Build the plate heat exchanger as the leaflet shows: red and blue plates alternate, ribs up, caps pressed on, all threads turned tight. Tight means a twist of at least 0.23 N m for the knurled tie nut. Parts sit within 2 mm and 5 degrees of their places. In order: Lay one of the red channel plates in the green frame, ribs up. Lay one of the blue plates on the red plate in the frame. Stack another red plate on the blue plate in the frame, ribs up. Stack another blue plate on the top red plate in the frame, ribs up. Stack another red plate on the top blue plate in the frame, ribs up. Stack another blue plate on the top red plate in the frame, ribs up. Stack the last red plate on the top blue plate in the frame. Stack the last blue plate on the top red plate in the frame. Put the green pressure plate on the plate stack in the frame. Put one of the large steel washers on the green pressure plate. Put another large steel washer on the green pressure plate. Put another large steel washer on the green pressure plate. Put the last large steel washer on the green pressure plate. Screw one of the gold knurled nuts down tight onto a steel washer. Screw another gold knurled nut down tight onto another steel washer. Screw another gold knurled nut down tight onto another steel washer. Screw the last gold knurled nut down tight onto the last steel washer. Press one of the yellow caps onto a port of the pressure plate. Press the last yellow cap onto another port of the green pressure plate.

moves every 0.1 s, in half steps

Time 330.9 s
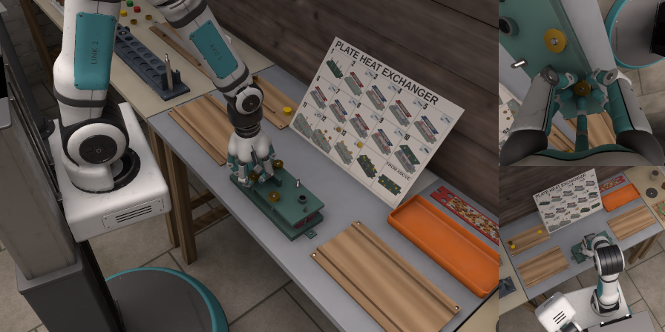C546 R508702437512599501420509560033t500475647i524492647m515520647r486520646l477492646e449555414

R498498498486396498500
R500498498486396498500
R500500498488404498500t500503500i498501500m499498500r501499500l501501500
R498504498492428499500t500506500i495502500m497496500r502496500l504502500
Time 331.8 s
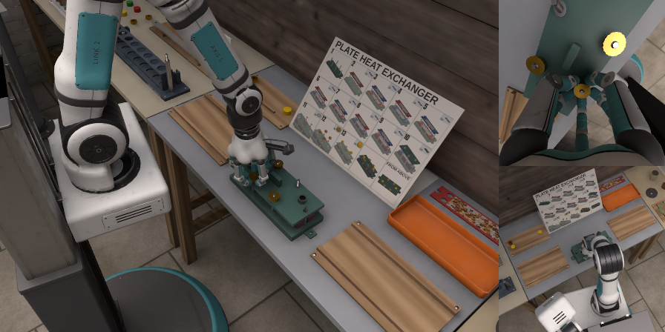C546 R508703437512599501404512476024t500480648i521494647m512516648r488516647l481494647e450555415

R500500498502510500500t500512494i485504492m491489492r507490493l511504493
R500498498506548501500t500516492i479506489m488484489r510486489l517506489
R500498498510584502500t500512494i484504492m490487492r508489492l513504492
R498496498512600502500t500512494i484504492m490487491r509488492l514504492
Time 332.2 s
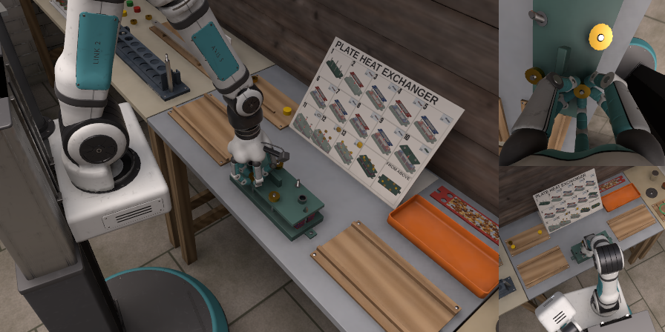C546 R508704437512599501401512510021t500482647i518494646m512515646r489515646l482495646e450555415

R498496498514602500500t500514492i482505490m488485489r511486490l517504490
R498496498514602500500t500516491i480506488m486483488r512484488l520505488
R498496500512604500500
R498496500512604502500
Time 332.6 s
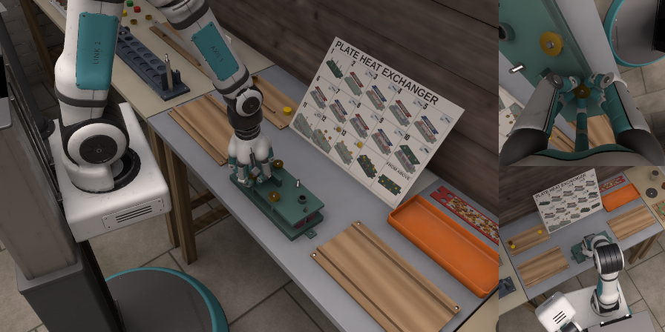C546 R508704436512599501430508571021t500482647i518495646m511515646r489515646l482495646e450555415

R498496500514602500500i481505489m487484488
R500496500514602500500l521502488
R500498500514604500500l520496488
R500498500512586500500
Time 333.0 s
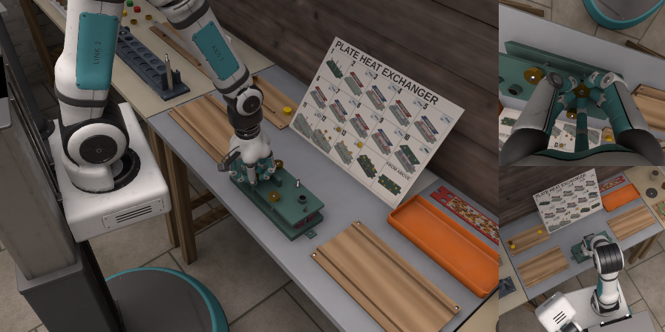C546 R508704436512599500510499599021t500482647i518495646m511515646r489515646l482497646e451555415

R498496500510556500500
R500496500508540499500
R500498500506534499500i481504490m487484488r514484487l521499488
R500496500506532499500
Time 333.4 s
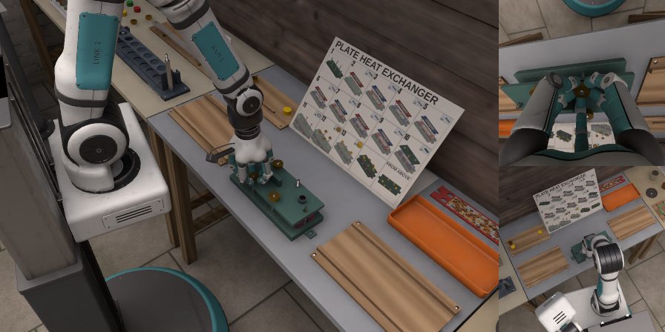C546 R508704436512599501545494589021t500483646i518496645m511515646r488515646l481497646e451555415

R500496500506534499500
R500498500506546499500i481503490l521498488
R500498500510570500500
R500498500512592498500
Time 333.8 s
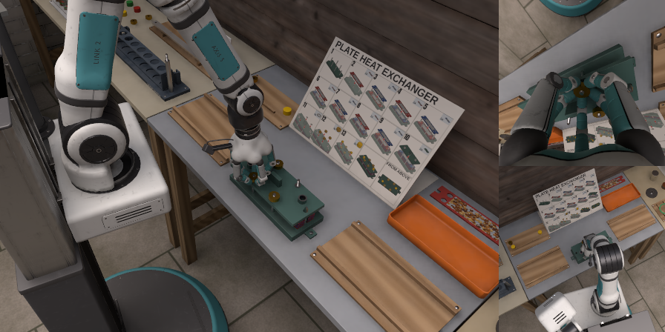C546 R508704436511599501575491566020t500483646i518495646m511515647r490515647l481497646e451555415

R500498500514602500500m486484487l522496488
R500498500514604500500
R500498500512604500500
R500498500512602498500t500515492r515484486
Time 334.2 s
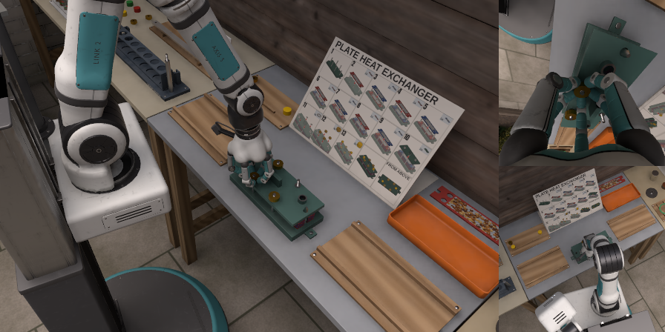C546 R508704437511599500599489493021t500483646i518496646m510516647r488515647l482496645e451555415

R500498498514602498500
R500498498514602498500
R500498500512604500500l520496490
R500498500512604500500
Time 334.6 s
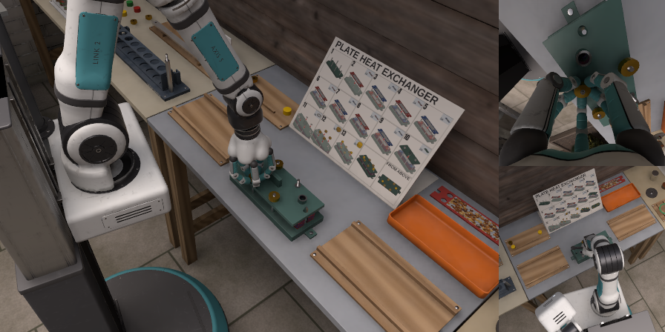C546 R508704436511599501565493424020t500483646i519495647m511515647r489515646l483496645e451555415

R500498500512602500500i479503488l520495490
R500498500514602500500
R500498500512602498500
R500498500512602500500r514486488
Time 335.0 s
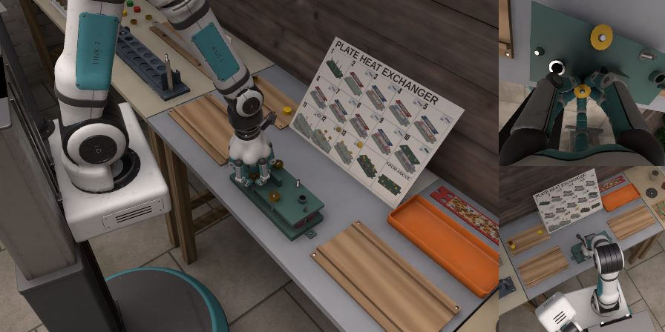C546 R508704436512599501493502400020t500482647i519495647m511515646r489514645l483495645e451555415

R500498500512604500500
R502498498512604500500i482511488m484484487l519495491
R500496498510574500500t500508496i491506495m492492494r507492495l509499496
R500492498504522501500t500501500i501500500m501500500r501500500l501500500
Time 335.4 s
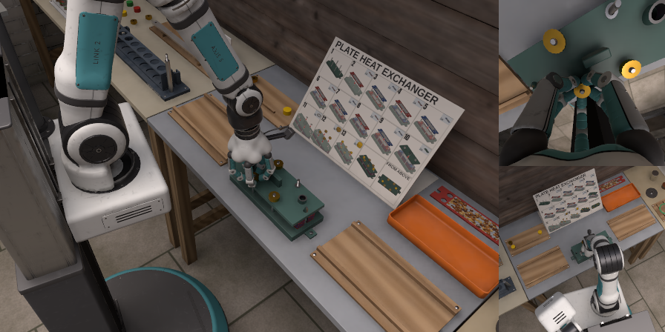C546 R508704437512599501431509429020t500482647i516490647m511515646r489514645l483495645e450555415

R500490498496468499500t500500499m501500500r500501500l500500499
R500492500490426498500t500500499m501501500l500500499
R500494498488404498500t500499499i501499500m501500500r501501499l500500499
R500496498488396498500m501500500
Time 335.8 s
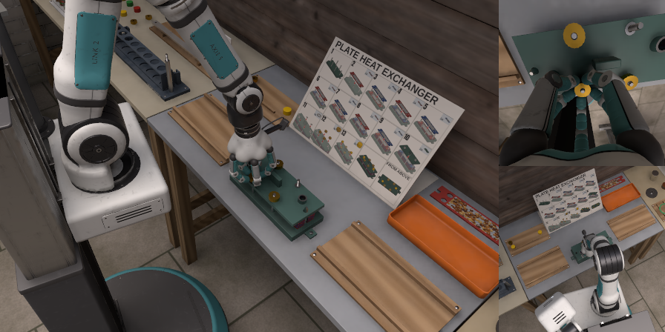C546 R508702437512599501470505405026t500480647i517489647m513517647r487516647l481495645e449555414

R498498498488396498500t500495500i504498500m503503500r500503499l496499500
R498500498488398500500m503503499
R500500498488398500500t500497500m502502499l496499499
R500500498488396498500t500499500i502501500m500501500l498499500
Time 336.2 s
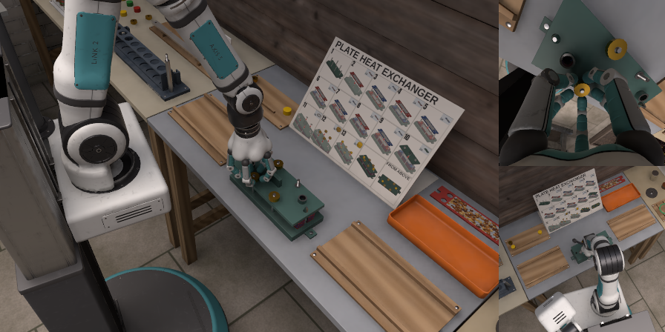C546 R508702437512599501546496411032t500476647i521487647m515519646r487519646l478494645e449555414

R498500498488396498500i502502500l500499501
R498498498486396498500i502504500r499500501
R500498498486398498500
R500500498488398500500
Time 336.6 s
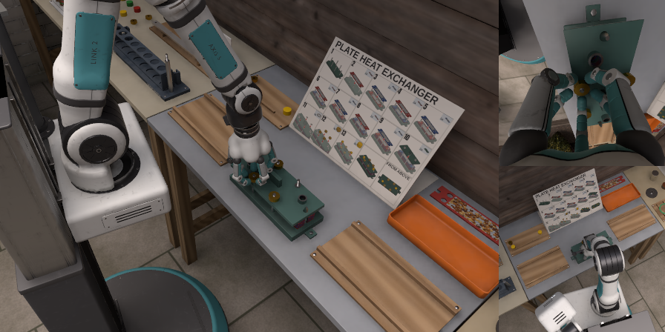C546 R508702437513599501595488471032t500476647i523491647m514519647r486519646l477493646e449555414

R500500498488396500500i500501500
R500498498488396500500i500501500l499500501
R498498498488398498500
R498498498488398498500r500501500
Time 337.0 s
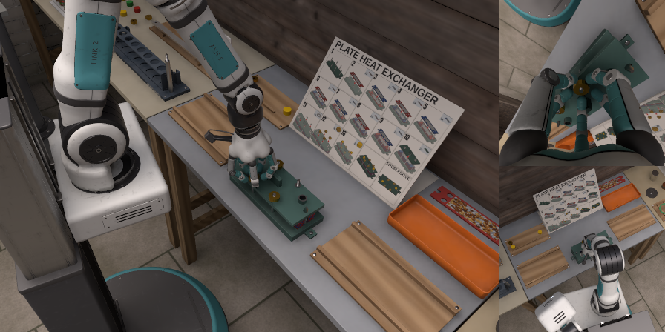C546 R508702437512599502587489548032t500476647i523492647m515519647r486519647l477493647e449555414

R498500498486396498500
R500500498486396498500r500501500
R500500500486398500500
R500498498488398500500
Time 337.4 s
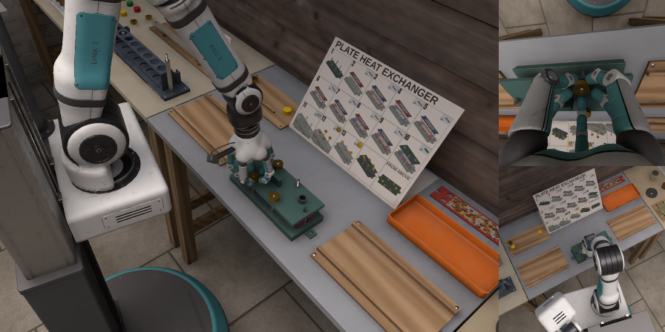C546 R508703437512599501527496596033t500476647i523492647m515519647r486520646l476493647e449555414

R500498498488396498500
R498498498488396498500
R498498498488398498500
R500498498488398498500
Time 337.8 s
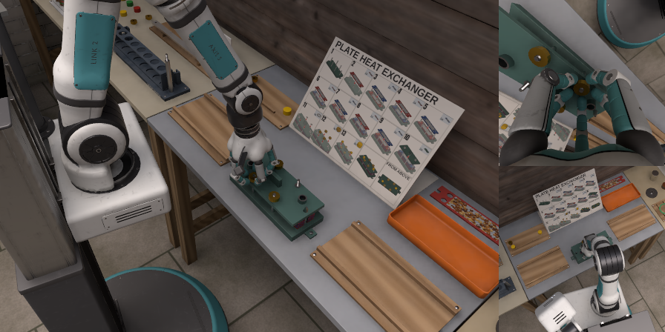C546 R508702437512599502451505587033t500476647i523492647m515519647r486520646l477493647e449555414

R500500498486396498500l499500500
R500500498486396498500
R498500500488398500500
R500498498488398500500
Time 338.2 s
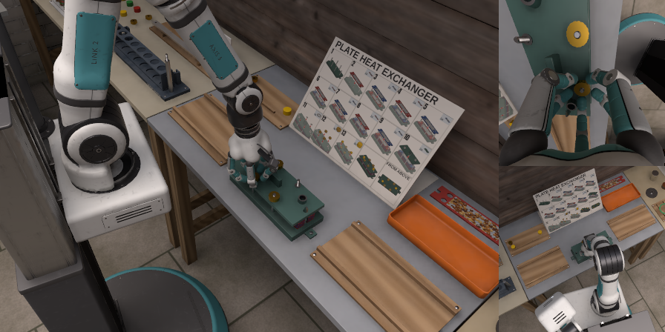C546 R508702437512599501404511526033t500476647i523492647m515519647r486520646l477493647e449555414

R500500498490412498500t500504500i496502500m497497500r502498500l504501500
R498506498492438499500t500505500i495502500m497496500r503496500l505501500
R498508498496466499500t500505500i495502500m496496500
Rt500506500i494502500m497495500r503496500l505502500
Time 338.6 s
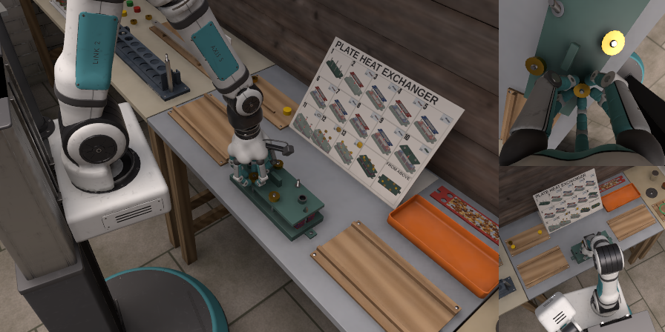C546 R508704437512599501404512476025t500480647i520494647m512517647r488517647l480493647e450555415

R500498498500498500500t500501499i498500499m499499499l503501499
Rt500506497i491503495m495492495r505493496l509503496
Rt500511493i484505490m490486490r509487491l516505490
R498500498504524499500t500511494m491487491r509488491l515505491
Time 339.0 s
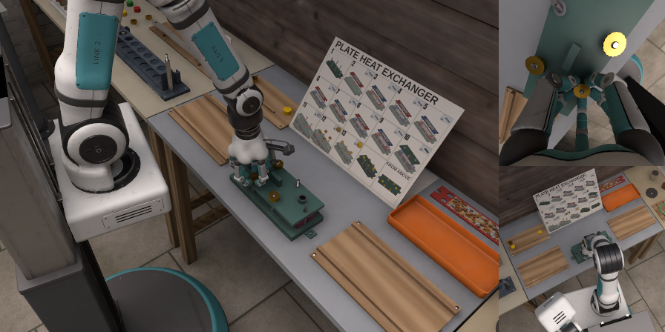C546 R508704437512599501404512475022t500481646i519495647m511516646r489515646l482494647e451555415

R498498498508566499500
R498498498512592502500i485504492r508490493l514504492
R498498498512600502500t500511494i483505491m489487491r509488492l516504491
R498498498512604502500t500514492i480506488m487485489r511485489l519505488
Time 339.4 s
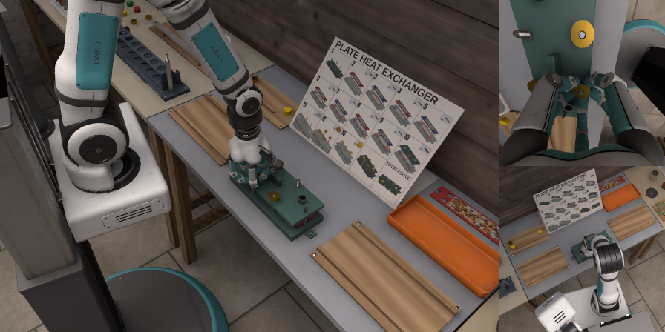C546 R508704436512599501407511536021t500482646i518494646m512515646r489515646l482495646e451555415

R498498500514604500500m487484488l521505487
R498498500512594500500
R498498500508568501500
R500498500506544501500i481505489m487485489r512485488
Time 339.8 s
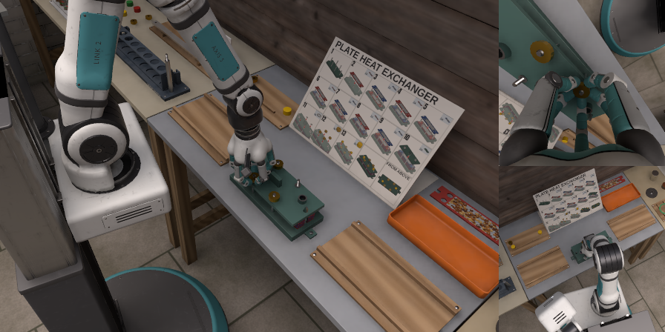C546 R508704436512599500450506586021t500482646i518495646m511515646r489515646l481495646e451555415

R500498500506536499500
R498498498500498500500l522500487
Rl522496488
hold
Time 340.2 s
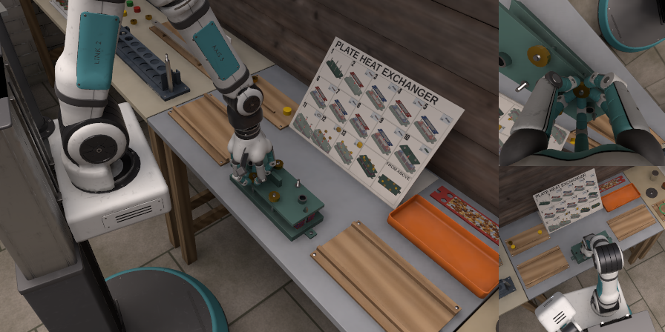C546 R508704436512599500455506589021t500482646i518495646m511515646r489514646l482497646e451555415

hold
hold
R500498498506546501500
R500498498512590500500
R498498498514604500500m487486489r513485488l522494487
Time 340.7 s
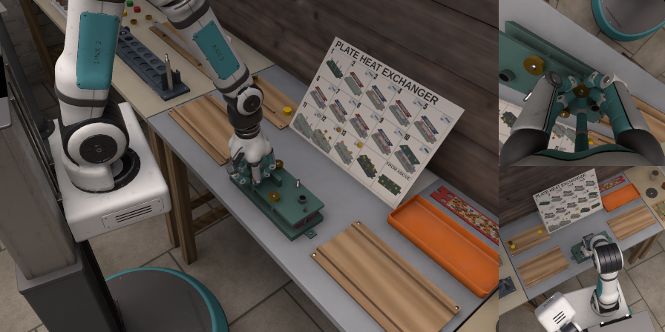C546 R508704437512599500486502599021t500482646i518495646m511515646r489515646l482496646e451555415

R498496498514606500500
R498496498514606500500
R498496498514604500500
R500496498514604500500
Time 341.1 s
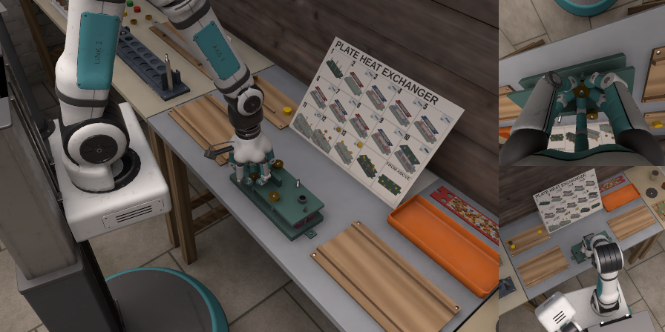C546 R508704436511599500561493579021t500482645i518496646m510515646r488515646l482496646e451555415

R498496498512604498500
R498498498512606498500
R498498498514606500500
R498498498514606500500
